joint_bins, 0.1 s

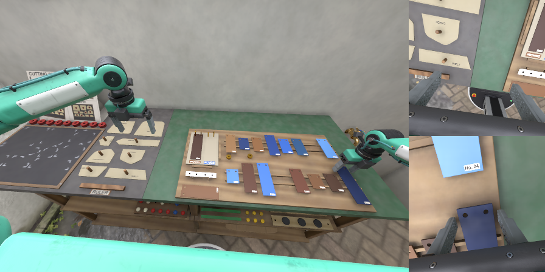R joints 74 75 -93 82 -92 71 7, 537 -613 852, 0 0 -100, 0 -100 0, 64. L joints 91 59 -81 116 95 -99 58, 509 284 1074, 0 0 -100, 0 -100 0, 110. Torso joints 658. Base. Camera 135 5 1450, 69 5 -72, 7 -100 0

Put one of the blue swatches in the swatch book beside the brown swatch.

128 128 128 128 128 128 128 98 128 128 128 128 128 128 128 255 128 128 128 128
